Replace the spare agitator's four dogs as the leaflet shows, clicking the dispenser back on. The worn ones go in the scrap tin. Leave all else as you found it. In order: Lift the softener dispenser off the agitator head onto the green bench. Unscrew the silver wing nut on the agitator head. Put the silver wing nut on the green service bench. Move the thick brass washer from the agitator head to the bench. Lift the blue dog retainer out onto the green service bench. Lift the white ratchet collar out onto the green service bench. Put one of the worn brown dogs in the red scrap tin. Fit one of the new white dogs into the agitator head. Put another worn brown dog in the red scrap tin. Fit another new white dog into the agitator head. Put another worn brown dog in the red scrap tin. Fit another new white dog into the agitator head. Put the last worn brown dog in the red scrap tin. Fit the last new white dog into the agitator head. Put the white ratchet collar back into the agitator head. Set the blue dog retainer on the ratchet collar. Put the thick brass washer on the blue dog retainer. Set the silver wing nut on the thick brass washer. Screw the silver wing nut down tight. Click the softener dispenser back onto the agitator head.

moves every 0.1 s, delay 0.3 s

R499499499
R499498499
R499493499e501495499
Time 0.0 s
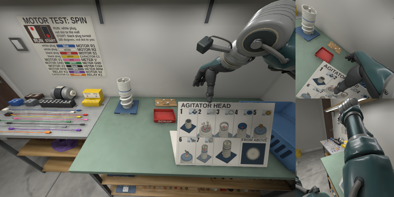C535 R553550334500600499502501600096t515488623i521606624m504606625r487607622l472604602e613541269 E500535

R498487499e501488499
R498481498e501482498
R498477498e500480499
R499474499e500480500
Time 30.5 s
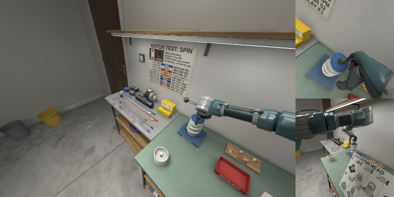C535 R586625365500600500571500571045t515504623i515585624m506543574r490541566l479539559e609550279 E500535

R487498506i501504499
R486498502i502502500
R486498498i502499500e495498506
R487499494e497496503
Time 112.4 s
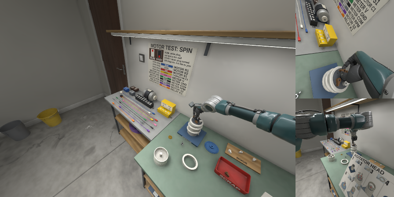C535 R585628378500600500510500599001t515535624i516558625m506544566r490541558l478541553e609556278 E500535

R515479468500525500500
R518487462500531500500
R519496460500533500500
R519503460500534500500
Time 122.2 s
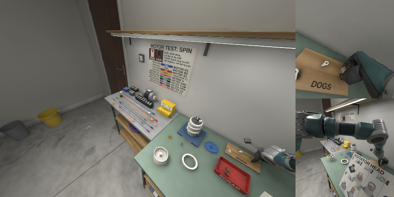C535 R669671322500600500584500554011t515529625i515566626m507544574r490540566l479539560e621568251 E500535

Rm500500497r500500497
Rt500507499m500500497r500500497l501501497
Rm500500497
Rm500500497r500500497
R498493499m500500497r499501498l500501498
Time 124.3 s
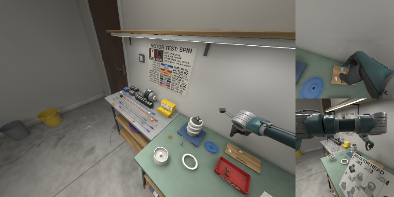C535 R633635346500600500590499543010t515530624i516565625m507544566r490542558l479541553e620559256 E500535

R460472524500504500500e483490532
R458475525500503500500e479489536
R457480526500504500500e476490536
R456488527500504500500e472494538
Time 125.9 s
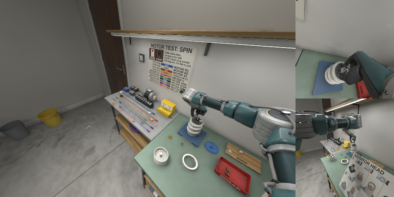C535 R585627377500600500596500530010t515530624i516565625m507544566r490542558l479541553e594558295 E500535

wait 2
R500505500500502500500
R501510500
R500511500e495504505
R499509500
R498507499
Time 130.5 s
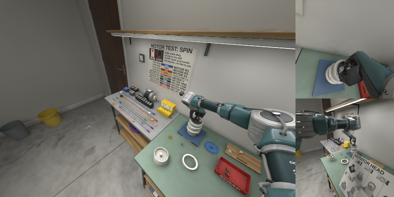C535 R585633378500600500596500528016t515525624i515568625m507544566r490542558l479541553e592561297 E500535

hold
Ri500499499
hold
hold
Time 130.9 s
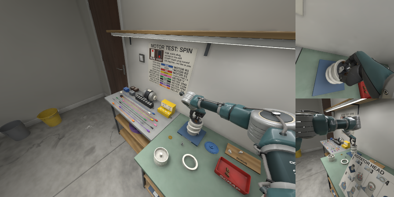C535 R585633378500600500596500528016t515525624i515569625m507544566r490542558l479541553e592561297 E500535

hold
hold
hold
hold
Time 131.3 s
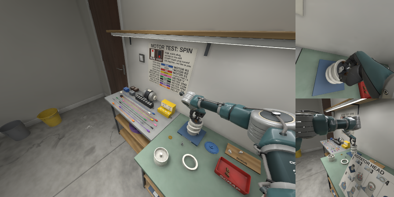C535 R585633378500600500596500528016t515525624i516568625m507544566r490542558l479541553e592561297 E500535

Ri500500501
hold
hold
Ri500499500
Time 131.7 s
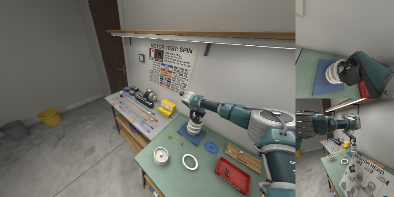C535 R585633378500600500596500528016t515525624i516568625m507544566r490542558l479541553e592561296 E500535

hold
hold
Ri499499499
hold
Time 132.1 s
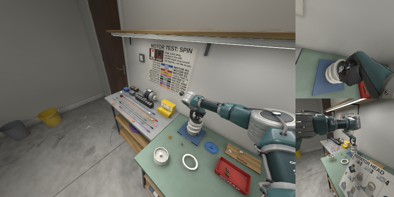C535 R585633378500600500596500528017t515525624i516569626m507544566r490542558l479541553e592561297 E500535

Ri499498499m500500499
hold
hold
R498503495
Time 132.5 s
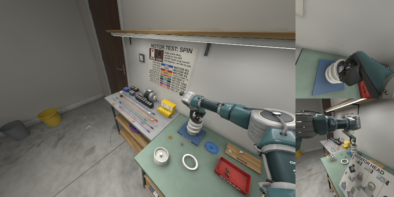C535 R585633378500600500596500528017t515525624i516569625m507544566r490542558l479541553e592561296 E500535

hold
hold
Ri499497500m501499499
hold
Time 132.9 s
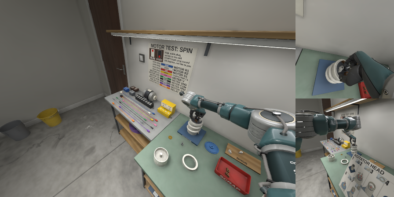C535 R585633378500600500596500528017t515525624i516569625m506545566r490542558l479541553e592560296 E500535

hold
Ri498495499m500499499
hold
hold
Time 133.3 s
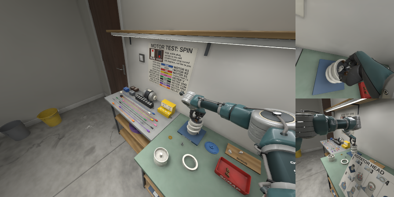C535 R585633379500600501596500528017t515525624i516570626m507544566r490542558l479541553e592560296 E500535

R498504494499501500500i498494498
hold
R498504493i498493498
Rm499499499
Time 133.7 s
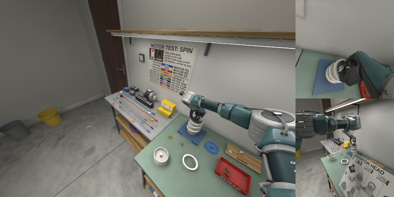C535 R585633379500600501596499528017t515525624i516570626m507544566r490542558l479541553e592560296 E500535

Ri498492498
hold
Ri498491498
Ri498490498m500500499
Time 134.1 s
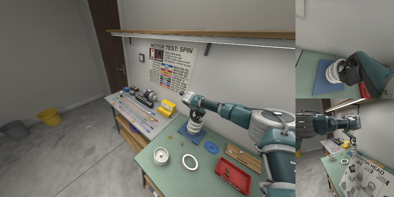C535 R585633379501600501596499529017t515525624i516571625m507544566r490542558l479541553e592560296 E500535

hold
Ri498488497
hold
Ri498486497m501500500
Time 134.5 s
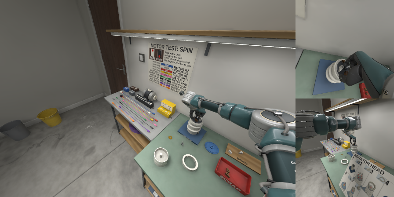C535 R585632379501600502596499529018t515525624i516572626m506544566r490542558l479541553e592560295 E500535

Ri498485496
Ri498484496
Ri499483496
Ri499482495
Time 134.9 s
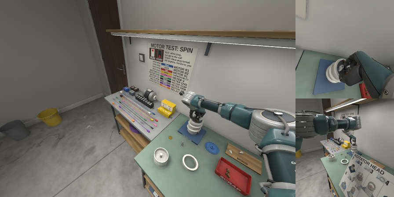C535 R585632379501600502596499529018t515525624i516573626m507544565r490542558l479541553e592560295 E500535

Ri499481495
Rm500501501
Ri499481495
Ri499482495
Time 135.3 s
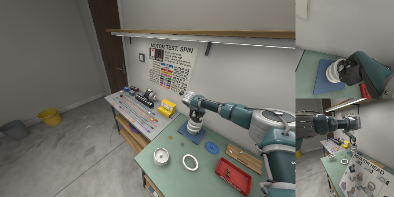C535 R585632379501600502595499530018t515525624i516572626m507543565r490542558l479541553e592560294 E500535

Ri499484495
Ri499488496
hold
Ri499494498
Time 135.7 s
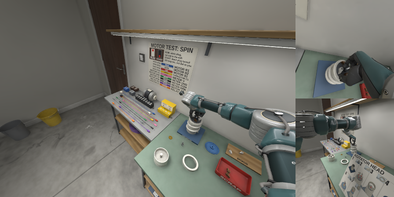C535 R585632379500600502596499530014t515525624i516563624m507545566r490542558l479541553e593560294 E500535

Ri498496499
Rt501502500i498498500
Ri497500500
Ri497501500
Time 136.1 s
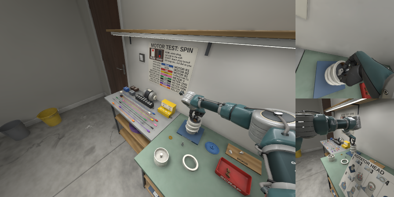C535 R585632379500600502596499529014t514524625i516560623m507545566r490542558l479541553e593560295 E500535

Ri497501500
Ri497502500
Ri497502500
Ri497503501
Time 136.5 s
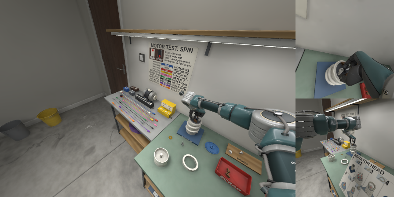C535 R585633379500600502596500529014t515525625i516563624m507545566r490542558l479541553e593560295 E500535

hold
Ri497503501
Ri497504500
Ri496504500
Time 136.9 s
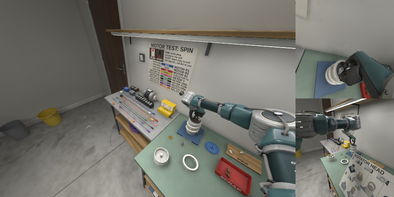C535 R584633379500600502596500529014t515526625i516565624m507545566r490542558l479541553e593560295 E500535

Ri496504500
Ri495504500
Ri495504500
hold
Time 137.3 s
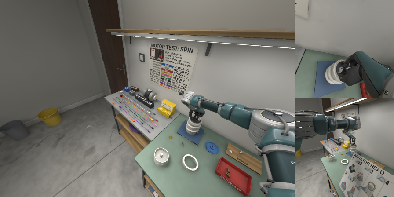C535 R584632379500600502596500530015t515526625i517566625m507545566r490542558l479541553e593560295 E500535

hold
Rm499499500
Ri494503501
hold
